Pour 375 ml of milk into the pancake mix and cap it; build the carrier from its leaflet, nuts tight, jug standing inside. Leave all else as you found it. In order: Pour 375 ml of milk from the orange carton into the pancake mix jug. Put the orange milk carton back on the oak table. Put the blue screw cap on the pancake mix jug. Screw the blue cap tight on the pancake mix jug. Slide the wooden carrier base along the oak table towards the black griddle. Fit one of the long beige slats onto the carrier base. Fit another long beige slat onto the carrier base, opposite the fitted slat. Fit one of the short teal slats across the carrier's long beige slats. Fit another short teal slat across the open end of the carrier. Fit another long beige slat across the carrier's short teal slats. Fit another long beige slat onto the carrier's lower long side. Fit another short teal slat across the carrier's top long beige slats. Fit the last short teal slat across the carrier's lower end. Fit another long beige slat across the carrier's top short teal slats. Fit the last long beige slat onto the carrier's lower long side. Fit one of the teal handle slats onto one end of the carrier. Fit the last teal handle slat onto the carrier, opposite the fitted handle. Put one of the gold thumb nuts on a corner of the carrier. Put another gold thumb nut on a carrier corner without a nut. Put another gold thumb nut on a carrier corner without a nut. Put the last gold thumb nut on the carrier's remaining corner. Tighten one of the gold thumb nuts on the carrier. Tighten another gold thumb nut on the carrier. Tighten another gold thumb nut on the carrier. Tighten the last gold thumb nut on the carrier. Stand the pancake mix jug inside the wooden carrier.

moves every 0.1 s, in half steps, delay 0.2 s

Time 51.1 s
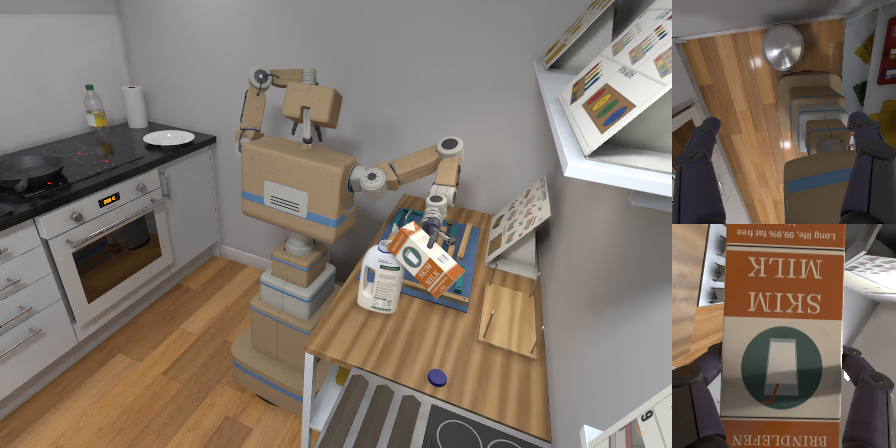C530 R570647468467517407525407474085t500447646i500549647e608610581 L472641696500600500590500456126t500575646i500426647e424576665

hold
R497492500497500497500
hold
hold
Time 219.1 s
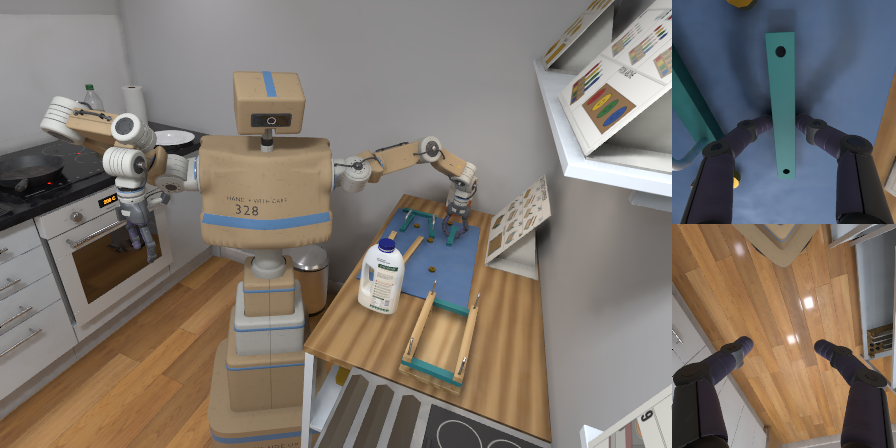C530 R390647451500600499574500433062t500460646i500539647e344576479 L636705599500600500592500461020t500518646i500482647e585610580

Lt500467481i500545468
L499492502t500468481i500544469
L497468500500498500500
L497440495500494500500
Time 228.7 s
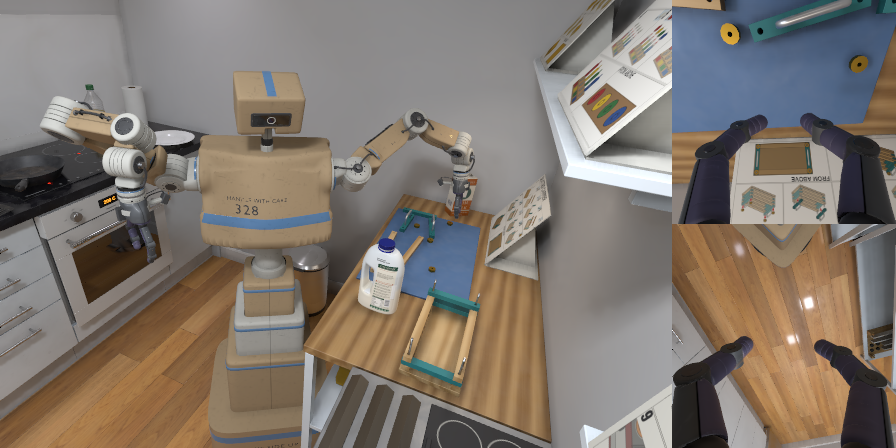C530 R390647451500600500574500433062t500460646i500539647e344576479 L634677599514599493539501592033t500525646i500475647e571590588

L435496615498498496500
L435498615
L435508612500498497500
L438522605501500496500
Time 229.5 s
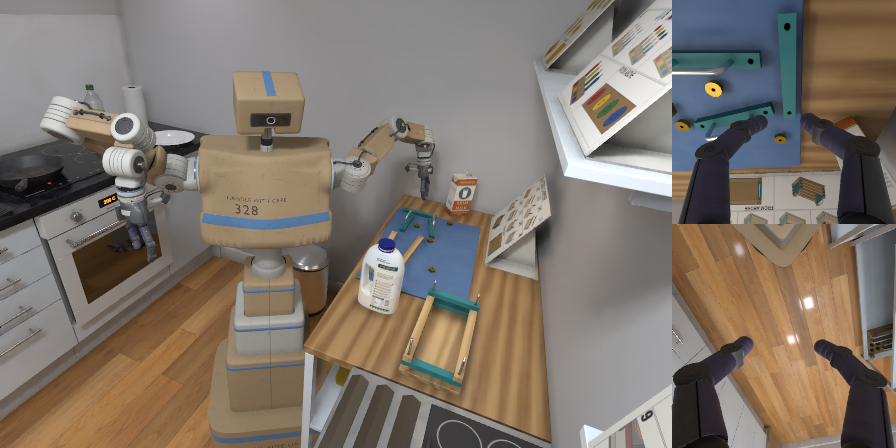C530 R390647451500600499574500433062t500460646i500539647e344576479 L611683643520598491538500592033t500525646i500475647e558600604

hold
hold
hold
hold
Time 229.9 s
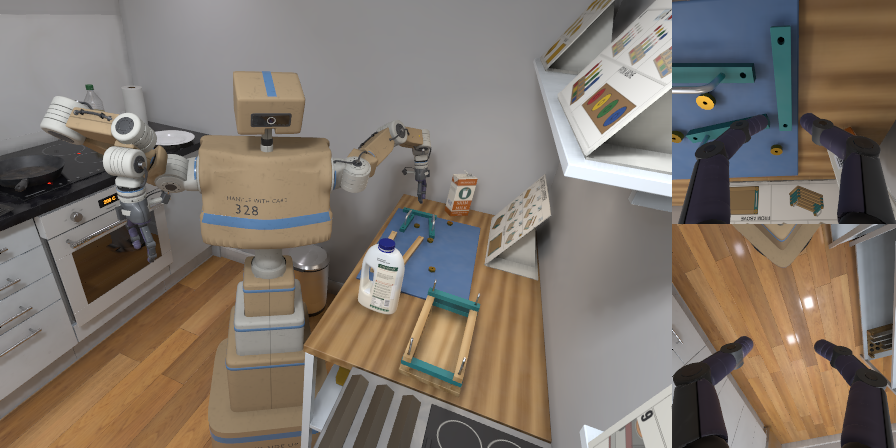C530 R390647451500600499574500433062t500460646i500539647e344576479 L609687645520598491538501592033t500525646i500475647e558605605

hold
L501496498
hold
hold
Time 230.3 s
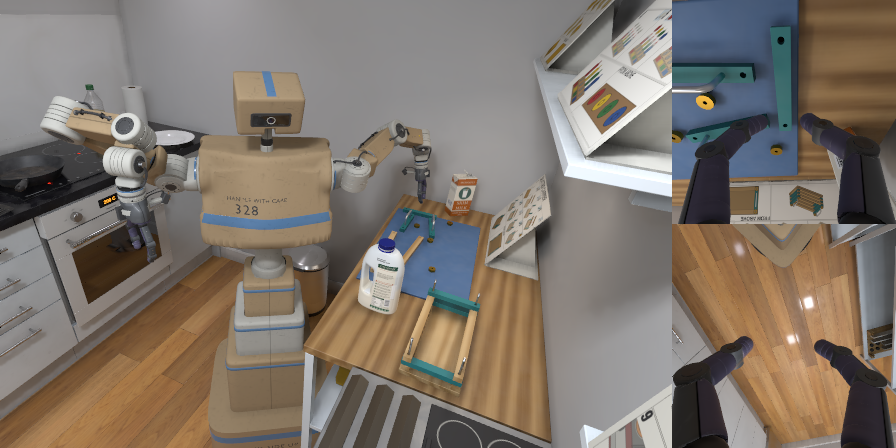C530 R390647451500600499574500433062t500460646i500539647e344576479 L609687645520598491538500592033t500525646i500475647e558605605

L498498499
hold
L497514500
L497546500
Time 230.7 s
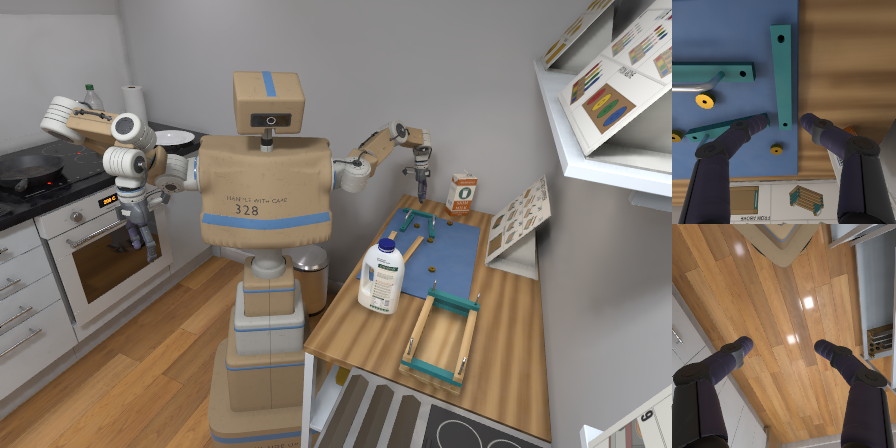C530 R390647451500600499574500433062t500460646i500539647e344576479 L610687645520598491538500592033t500525646i500475647e558605605

L497566500
L498568499
L499552502
L498536499
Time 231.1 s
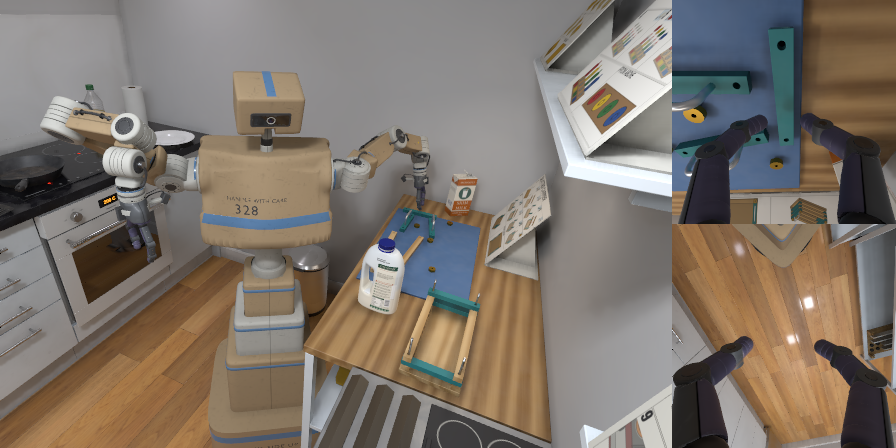C530 R390647451500600499574500433062t500460646i500539647e344576479 L610697645520598491538501592033t500525646i500475647e559611606

L498518499
L497506500
hold
hold
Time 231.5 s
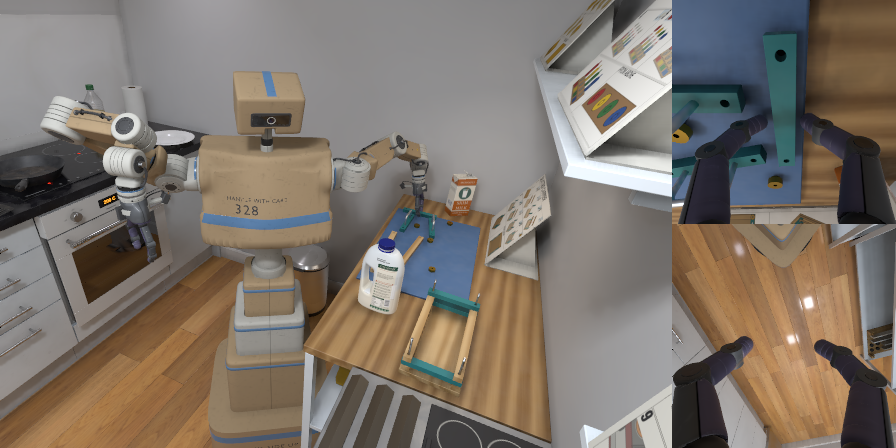C530 R390647451500600499574500433062t500460646i500539647e344576479 L610704645520598491538501592033t500525646i500475647e560617606

hold
Lt500495500i500506499
hold
Li500506500
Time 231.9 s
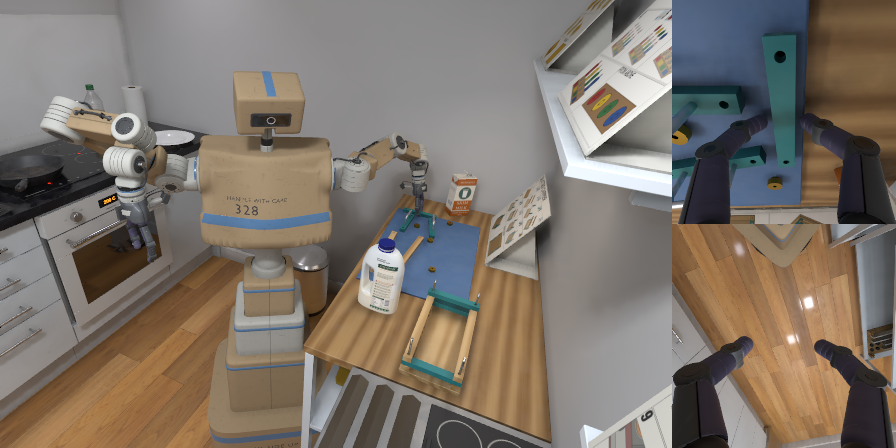C530 R390647451500600499574500433062t500460646i500539647e344576479 L610704645520598491538500592033t500525646i500475647e560617606

Lt500495500i500505500
Li500504500
L498498499t500495500i500505500
Lt500494498i500510497
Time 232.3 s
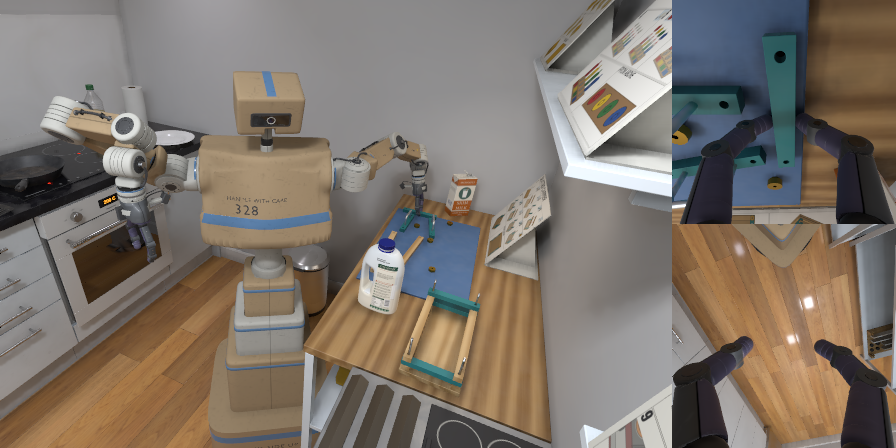C530 R390647451500600499574500433062t500460646i500539647e344576479 L610704645520598491538500592020t500519646i500482647e560617606

Lt500482491i500528486
Lt500471483i500542472
Lt500468481i500545468
L500482500i500545468
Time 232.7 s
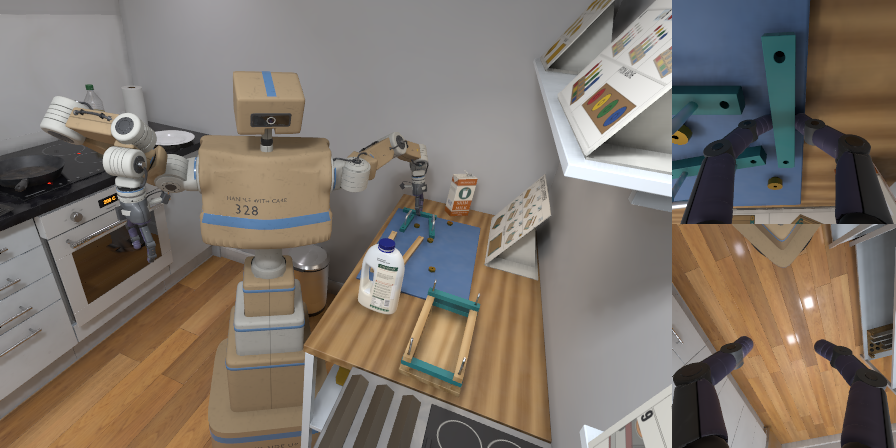C530 R390647451500600499574500433062t500460646i500539647e344576479 L610704645520598491538500592016t500516645i500484646e560617606

L500456500
L502424494501498498500
L508398484501496498500
L524392462500496500500
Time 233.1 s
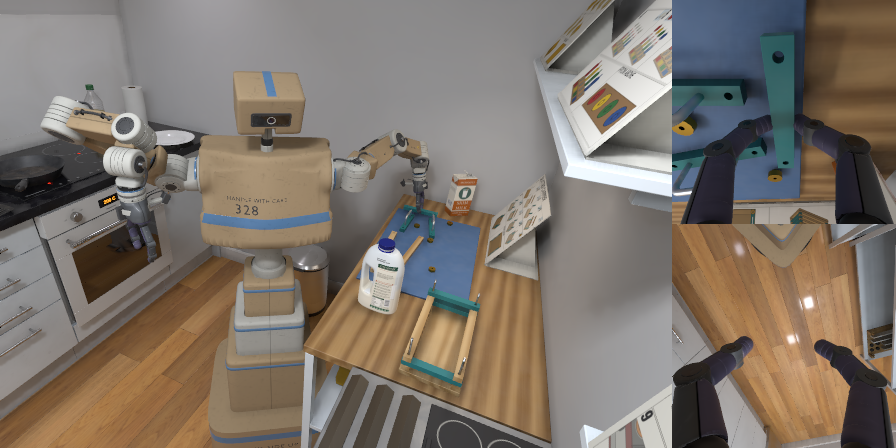C530 R390647451500600499574500433062t500460646i500539647e344576479 L610699645520598492538500592015t500515645i500484646e559615606

L541408438e509442476
L557436417497498500500
L565460403497496500500
L568480400497496500500
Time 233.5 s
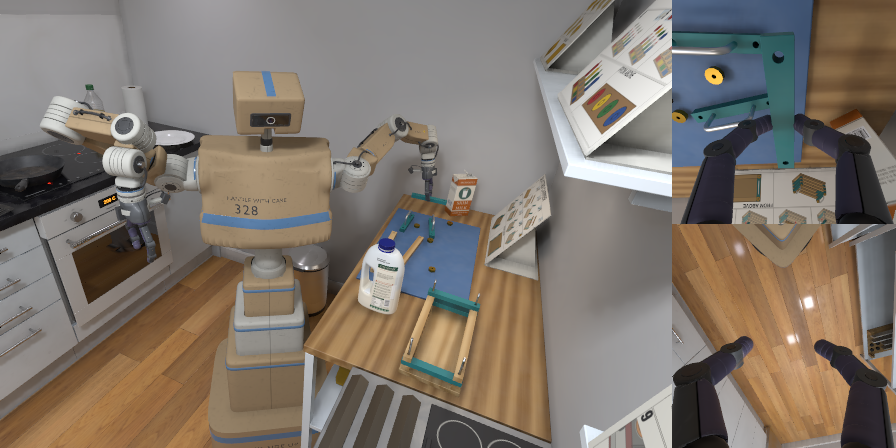C530 R390647451500600499574500433062t500460646i500539647e344576479 L616680636521598493536499593015t500515645i500484646e558600603

L569486399498496499500
L570488397498496499500
L566490396500496500500
L563490391
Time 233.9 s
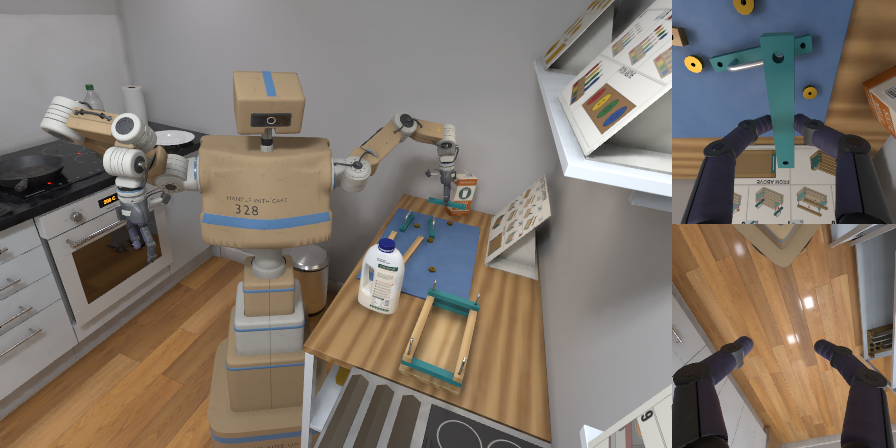C530 R390647451500600499574500433062t500460646i500539647e344576479 L631676615521598493533500594015t500515645i500484646e564596598

L557490388498496499500
L550490391498496499500
L543490387498496499500
L537490385
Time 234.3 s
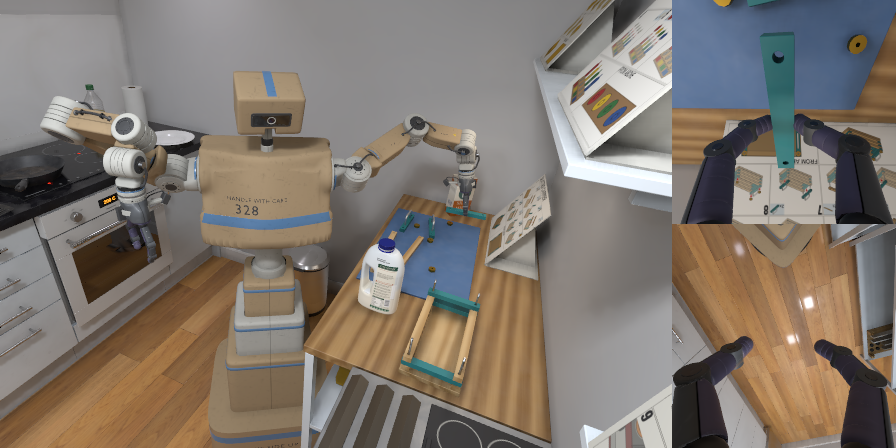C530 R390647451500600499574500433062t500460646i500539647e344576479 L644675592521598494530500595015t500515645i500484646e573595589

L529490381498496499500
L521490382498496499500
L512492382498496499500
L505492382
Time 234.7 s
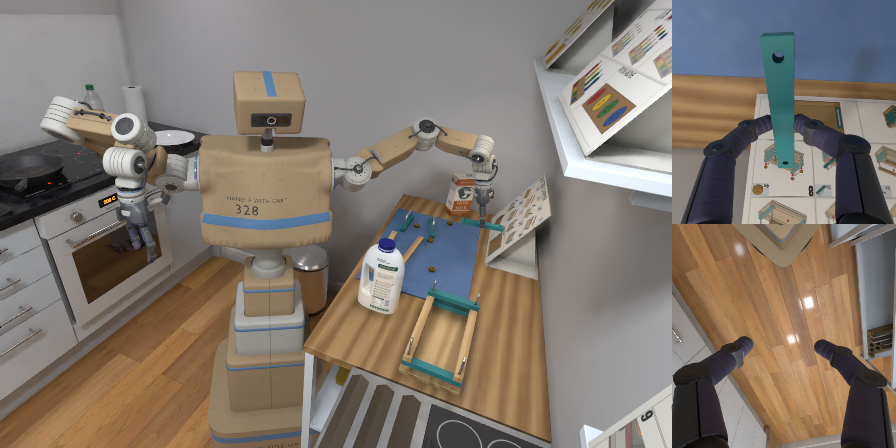C530 R390647451500600499574500433062t500460646i500539647e344576479 L652673568521598494527500596015t500515645i500484646e581595578

L498492378498498499500
L489492376500496500500
L481492382
L472492380497496500500e515496442
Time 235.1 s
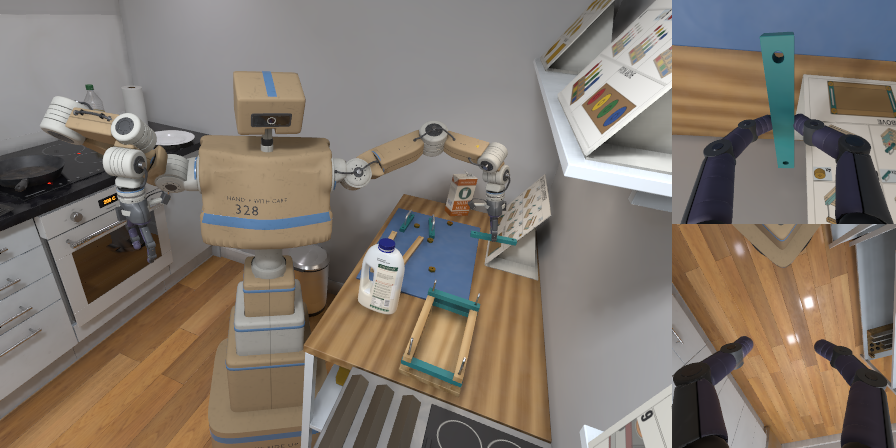C530 R390647451500600499574500433062t500460646i500539647e344576480 L653672543521598495525500597015t500515645i500484646e587595567

L467492384497496500500e508490441
L460492380498496499500e507490435
L456494385e504492433
L451494384497498500500e499488429
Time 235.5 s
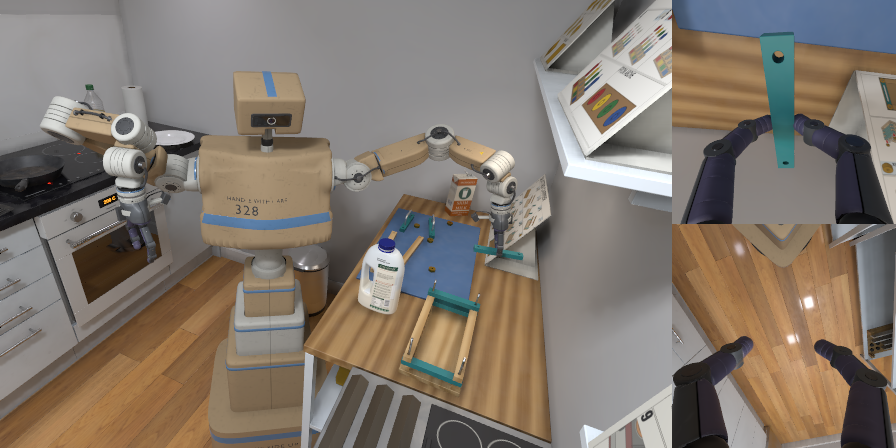C530 R390647451500600499574500433062t500460646i500539647e344576480 L647671518521598496522499598015t500515645i500484646e590594555

L449494387497496500500
L449490390497496500500
L447492388497496500500
L451492394
